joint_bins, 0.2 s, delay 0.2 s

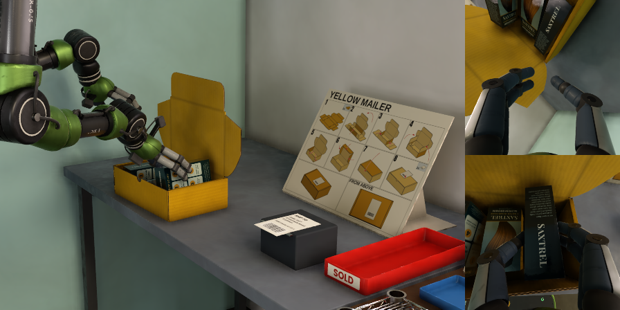R joints -25 -18 102 24 -36 79, 478 -71 893, 74 -13 -66, 0 -98 20, 40, tips 0 -29 145, 12 28 147, -12 28 147. L joints -5 -14 120 -12 -89 -55, 481 161 980, 57 -41 -71, -21 76 -61, 26, tips 0 22 145, 12 -21 147, -12 -21 147. Torso joints 755. Base. Camera -445 -1479 1398, 59 76 -27, 79 -61 0

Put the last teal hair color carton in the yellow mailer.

129 128 127 130 128 126 51 128 128 128 128 128 128 128 128 128 128 128 128 128 128 128 51 128 128 128 128 128 128 128 128 128 128 128 128 128
